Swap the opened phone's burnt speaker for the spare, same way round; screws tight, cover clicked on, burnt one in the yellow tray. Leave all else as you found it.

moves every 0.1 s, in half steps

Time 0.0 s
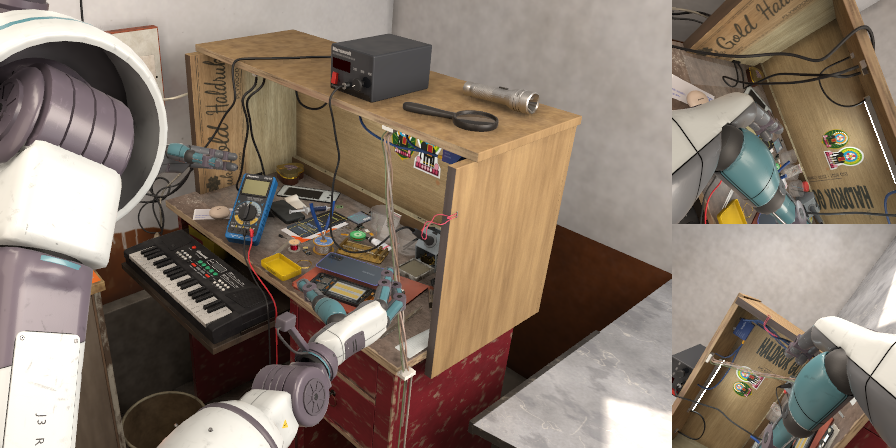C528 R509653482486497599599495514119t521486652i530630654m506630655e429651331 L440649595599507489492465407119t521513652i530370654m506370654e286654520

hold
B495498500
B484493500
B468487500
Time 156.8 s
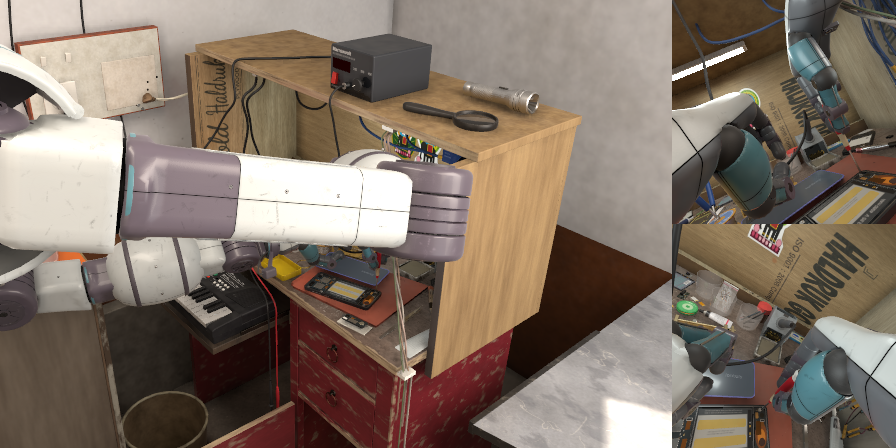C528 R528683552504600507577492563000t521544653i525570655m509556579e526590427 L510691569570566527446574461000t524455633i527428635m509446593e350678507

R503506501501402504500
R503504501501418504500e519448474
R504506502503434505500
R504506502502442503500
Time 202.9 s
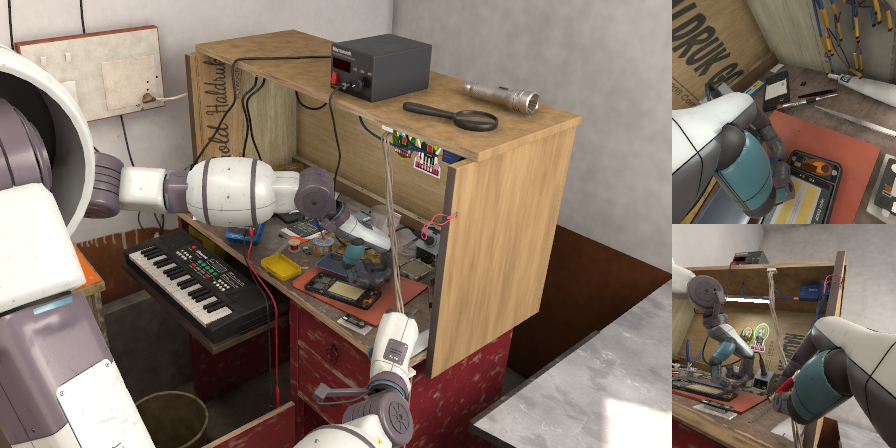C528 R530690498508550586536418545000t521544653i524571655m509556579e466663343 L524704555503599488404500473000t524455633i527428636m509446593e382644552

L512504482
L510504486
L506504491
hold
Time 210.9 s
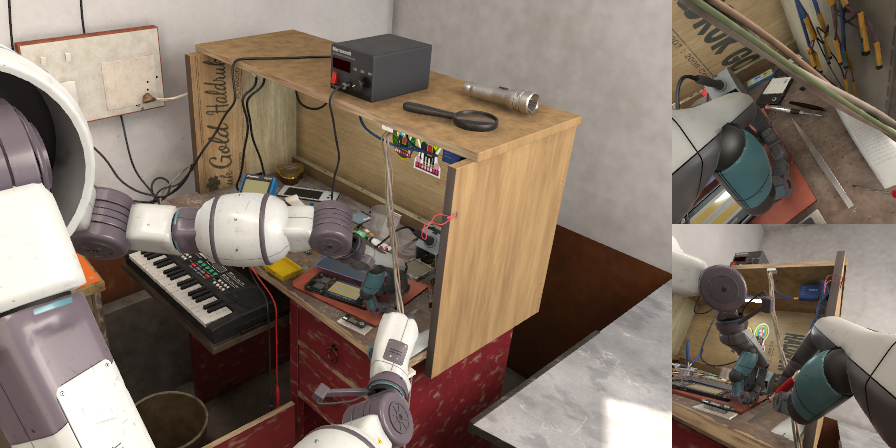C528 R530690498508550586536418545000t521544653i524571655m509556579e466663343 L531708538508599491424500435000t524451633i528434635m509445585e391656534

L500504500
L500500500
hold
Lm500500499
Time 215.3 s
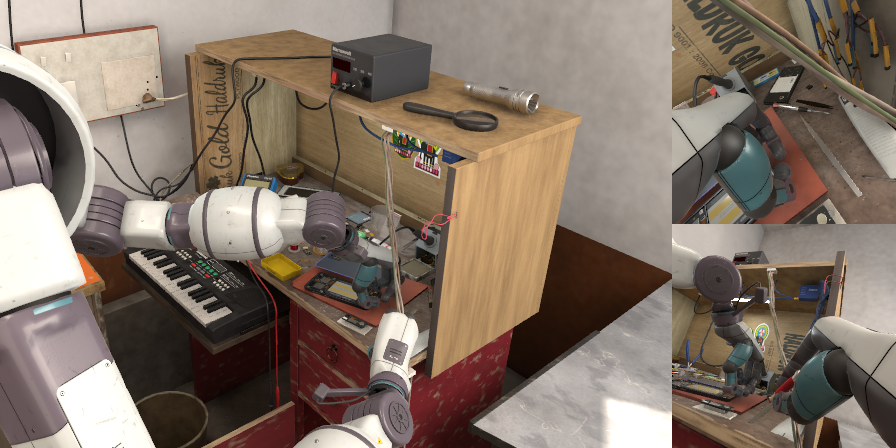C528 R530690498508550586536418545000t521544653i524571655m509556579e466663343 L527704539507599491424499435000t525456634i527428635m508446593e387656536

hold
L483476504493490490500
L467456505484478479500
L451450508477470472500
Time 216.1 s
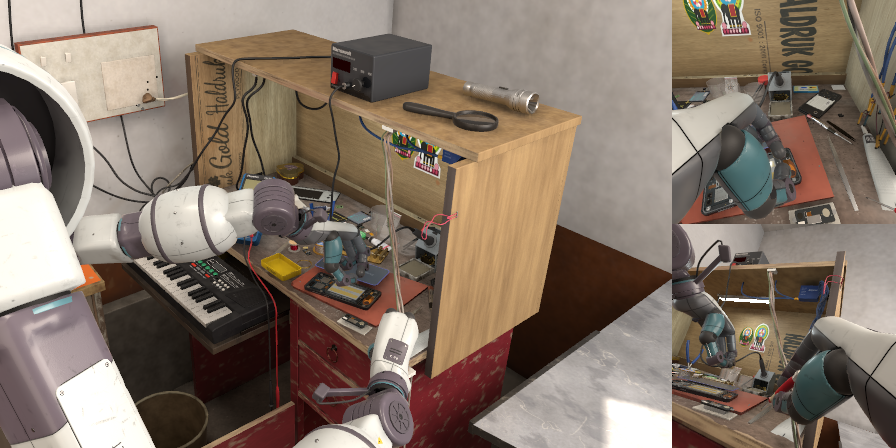C528 R530690498507550586536418545000t521544653i524571655m509556579e466663343 L514690541542587476449500414000t525456634i527428635m508446593e365665531

hold
hold
hold
hold
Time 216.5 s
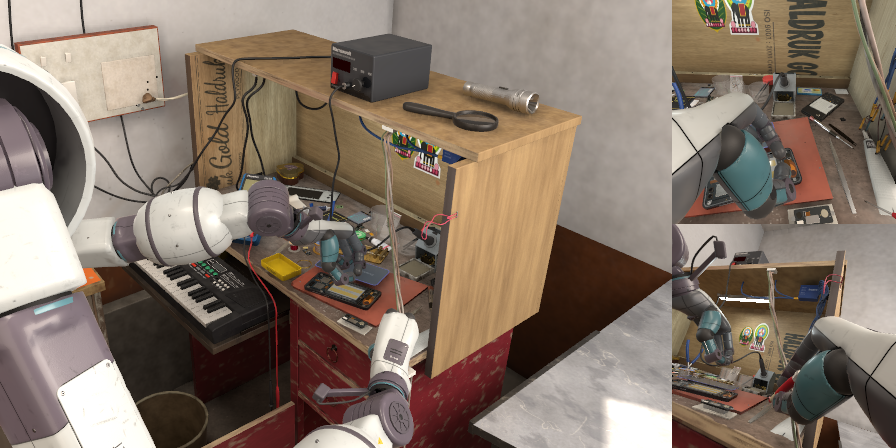C528 R530690498508550586536418545000t521544653i524571655m509556579e466663343 L513690541544587475451500413000t525456634i527428635m508446593e363667529

hold
Lt500501501i500498503
Lt500509509i497486513
Lt500530519i495466519
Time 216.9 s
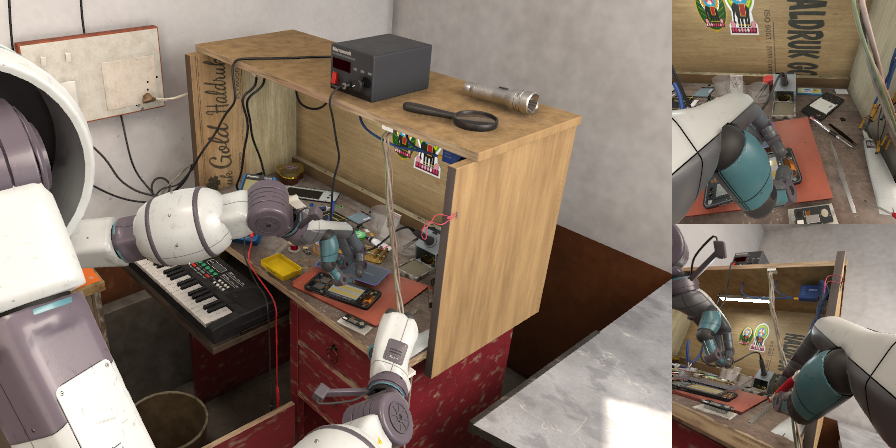C528 R530690498508550586536418545000t521544653i524571655m509556579e466663343 L513690541544587476451500413010t525462640i525418645m508446593e363667529

Rt502509497i501491497 Lt498546517i495453513
Lt498544508i498461503
hold
Lt499512497i501492498
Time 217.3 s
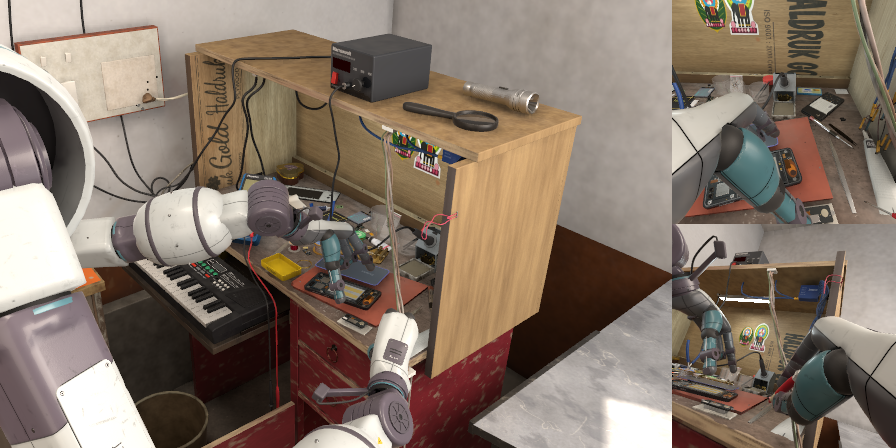C528 R530690498508550586536418545000t522543653i524570655m509556579e466663343 L513690541544587475451500413081t523511653i521372653m508446593e363667529

Lt499504499
Li500499500
hold
hold
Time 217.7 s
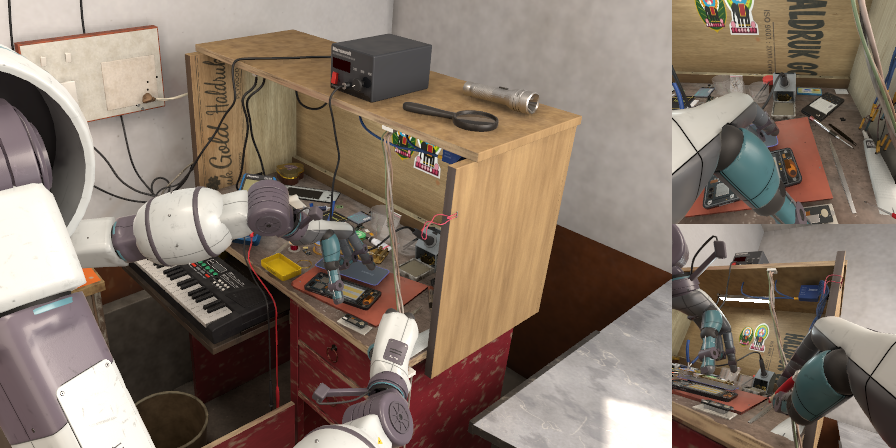C528 R530690498508550586536418545000t522543653i524570655m509556579e466663343 L513690541544587475451500413085t522514652i522371653m508446593e363667529

hold
L502504503t500492501i500503501
L506508506t500489502i500506502
L510512508t500487501i500509502
L510512508t500489500i500510501
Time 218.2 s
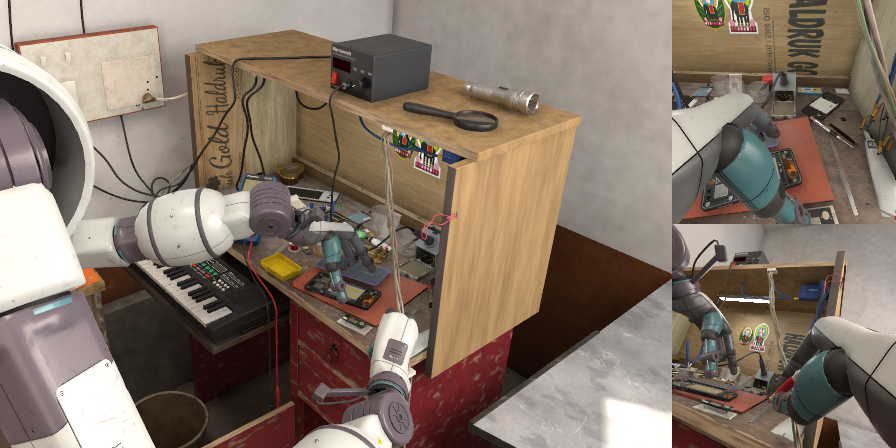C528 R530690498508550586536418545000t522543653i524570655m509556579e466663343 L514692542544587475451500413071t522503654i522377655m508446593e364667529

L510510508t500490500i500510500
L510508508t499491499i499510499
L508510509t499490500i499510500
L508512509t500489500i500510500
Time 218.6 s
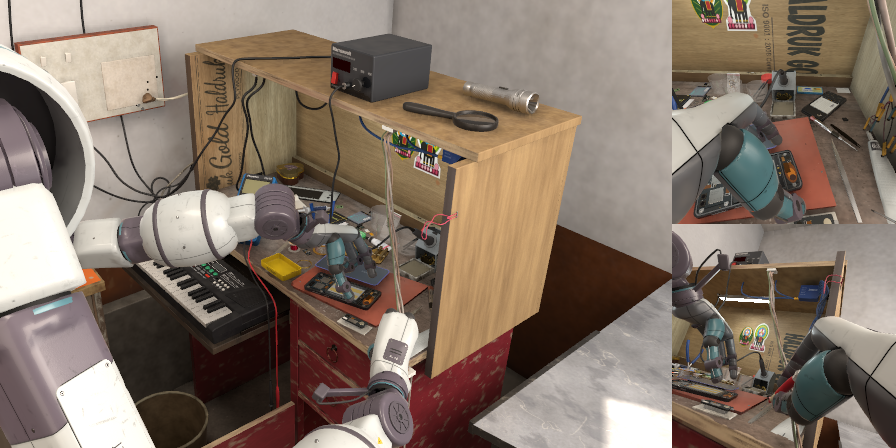C528 R530690498508550586536418545000t522543653i524570655m509556579e466663343 L516694543544587475451500413051t521490653i521391655m508446593e365667529

L508512509t500489500i500510500
L510510508t500490500i500510500
L508512509t500491500i500510500
L508510509t500493500i501511500
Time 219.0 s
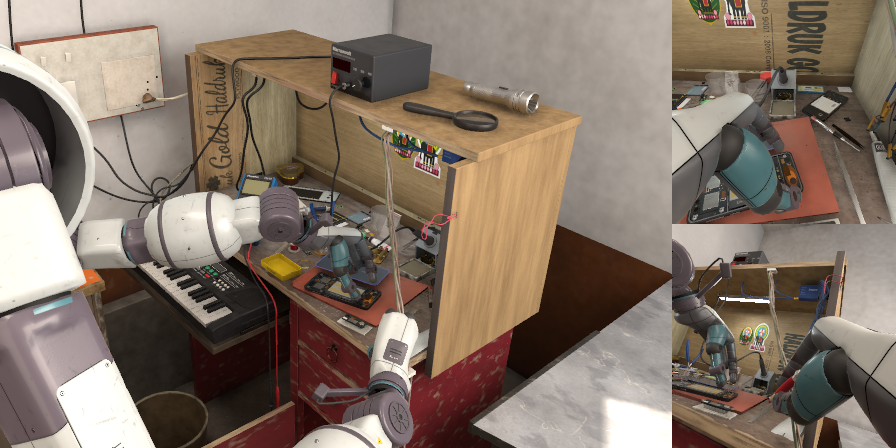C528 R530690498508550586536418545000t522543653i524570655m509556579e466663343 L518696545544587475451500413032t521477653i521404655m508446593e367666529

L508512509t501497499i501506499m500500499
L509510506t500502500i500501500m501500500
L507506503t500500501i500502500m500500501
Lt500498500i500503500m500500501
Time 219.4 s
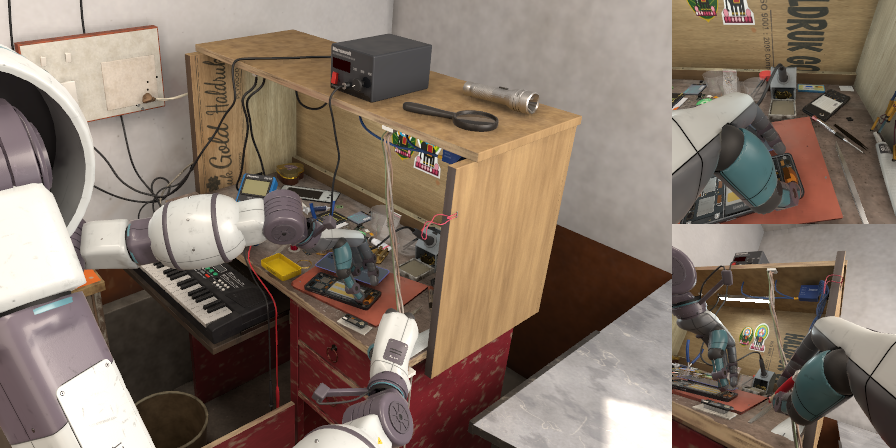C528 R530690498508550586536418545000t522543653i524570655m509556579e466663343 L520698546544587475451500413028t521476653i522409655m509446592e368666529

Lt501487498i502513498m500500497
Lt500498500i500502500m500499500
Lt500499500i499500500m500500501
Lt500496500i500503500m500500499
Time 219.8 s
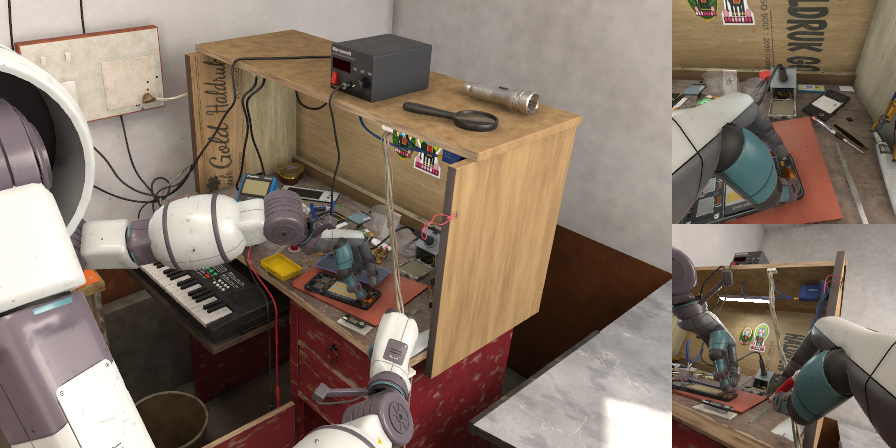C528 R530690498508550586536418545000t522543653i524570655m509556579e466663343 L520698546544587475451500413019t522470653i523415654m508446592e368666529

Lt500501500i500499500m500500501
hold
hold
L500502500
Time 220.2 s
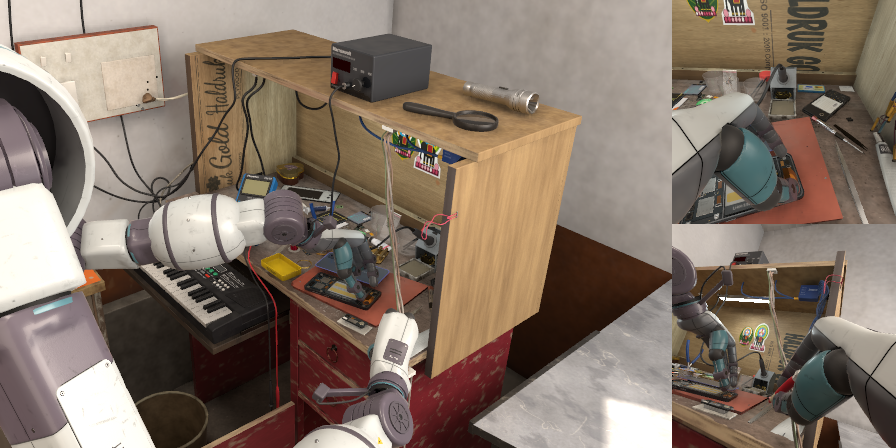C528 R530690498508550586536418545000t522543653i524570655m509556579e466663343 L520698546544587475451500413020t522470653i523414654m509446593e368666529

L501506502
L501508502
L501508502
L500508500
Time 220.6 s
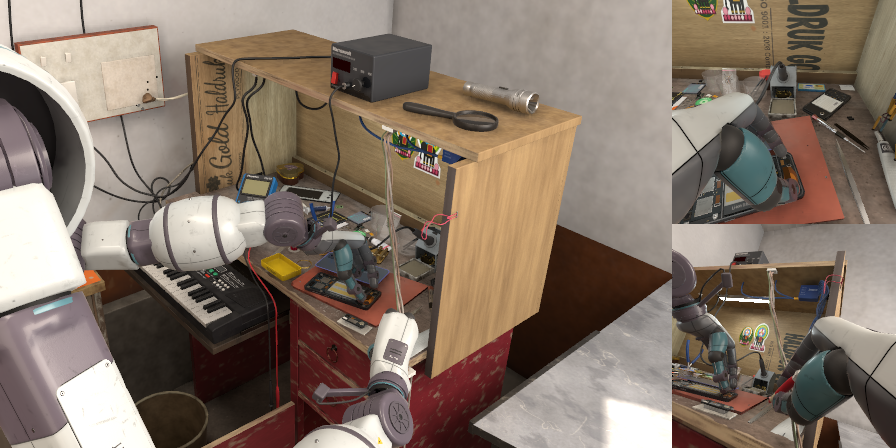C528 R530690498508550586536418545000t522543653i524570655m509556579e466663343 L520699547544587475451500413020t522470653i523414654m509446593e368666529

L500506500
L500506500
L500504500
L500506500
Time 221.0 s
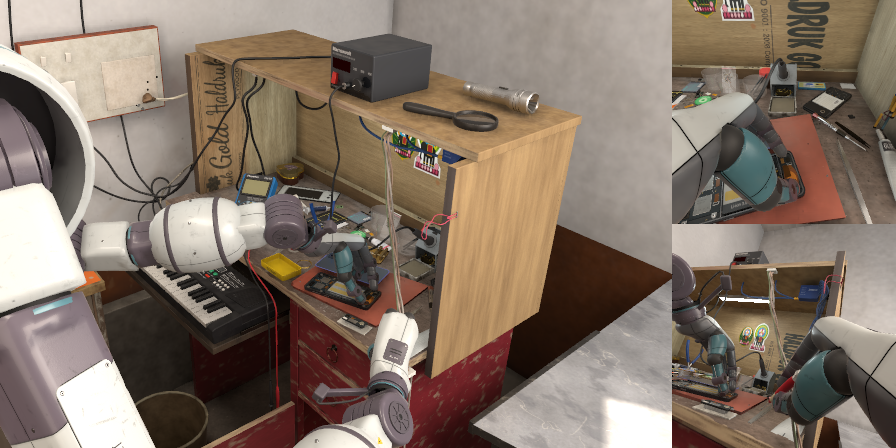C528 R530690498508550586536418545000t522543653i524570655m509556579e466663343 L520701547544587475451500413020t522471653i523414654m509446593e368667528

L500506500
L500506500
L500506500
L500500500
hold
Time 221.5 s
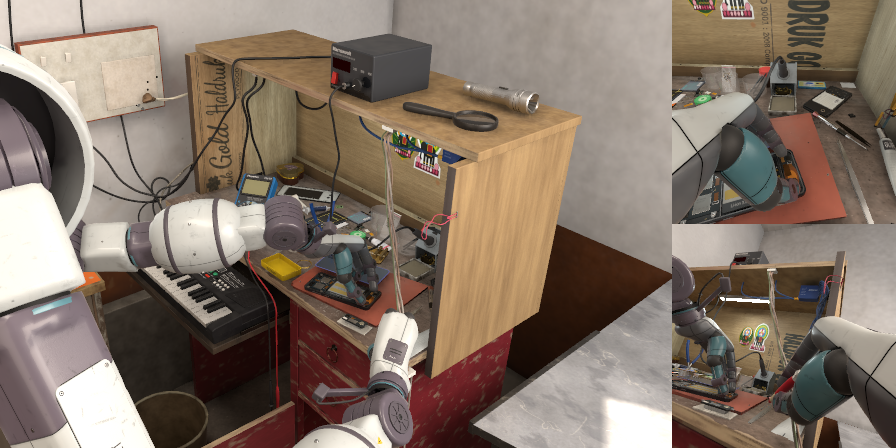C528 R530690498508550586536418545000t522543653i524570655m509556579e466663343 L520701547544587475451500413020t522470653i523414654m509446593e368667528

Lt499500500
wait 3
Lt500498500i500501500
Lt500494500i500505500
Lt500491500i501508500
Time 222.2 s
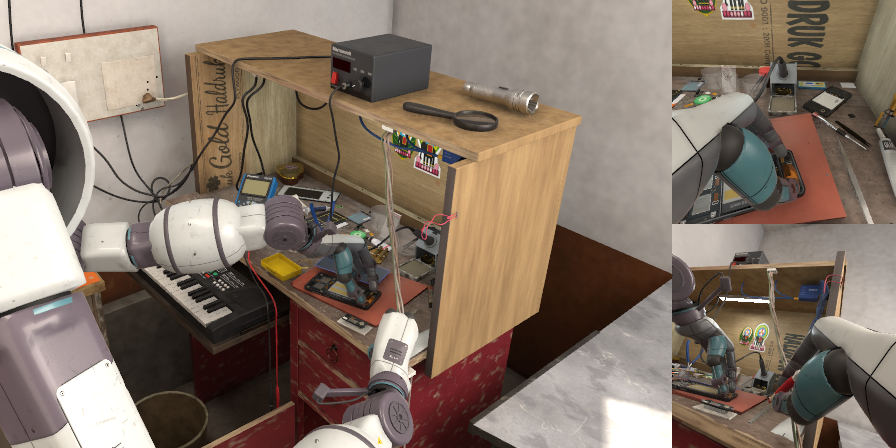C528 R530690498508550586536418545000t522543653i524570655m509556579e466663343 L520701547544587475451500413019t522470653i523414654m509446593e368667528

Lt500497500i500504500
Lt500498499i500502499m500500498
Lt500495498i500505498m500501496
hold
